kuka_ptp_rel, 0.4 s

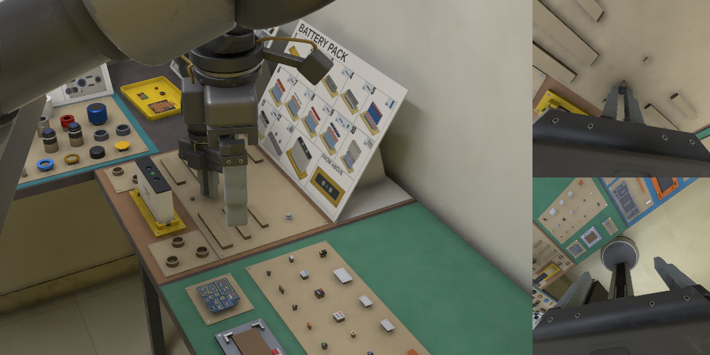R joints 120 18 -95 131 -74 24 -154, 372 -107 458, 0 0 -100, 0 -100 0, 110. L joints 48 66 -99 87 -42 -14 -22, 343 520 18, 0 0 -100, 78 -63 0, 12. Torso joints 920. Base. Camera 350 -723 868, 8 83 -55, 99 -10 -1

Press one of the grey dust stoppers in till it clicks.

L: PTP_REL {A1 0.37, A2 0.56, A3 0.16, A4 1.05, A5 -0.58, A6 -0.33, A7 0.36}
L: GRIP(0.3)
